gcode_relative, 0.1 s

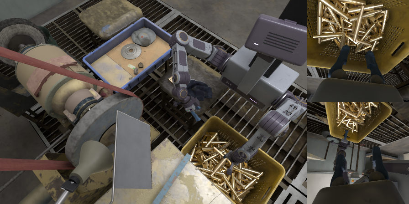R 344 -93 606, -21 63 -75, -77 -58 -27, 66. L 345 193 382, -4 -2 -100, 2 -100 2, 40. Base. Camera 772 67 1545, -29 -36 -89, -72 69 -5

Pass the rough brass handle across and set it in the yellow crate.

T2 G91 G1 X0.1 Y-0.4 Z0.3
